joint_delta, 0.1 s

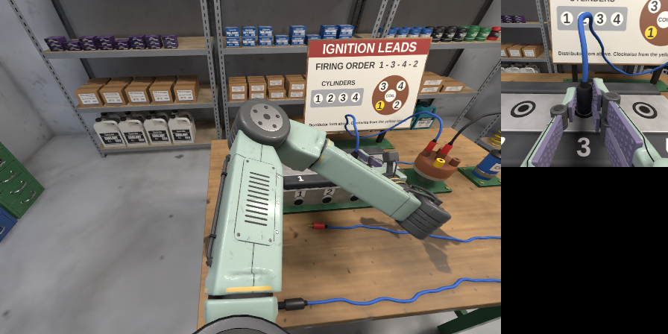R joints 4 109 108 117 148 107 -121, 694 -373 137, 98 -1 -21, -1 -100 1, 19. Torso joints 603. Base. Head -6 42. Camera 240 -9 540, 74 -8 -66, -11 -99 0

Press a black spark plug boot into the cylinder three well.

R500500500500502502500481 B500500500
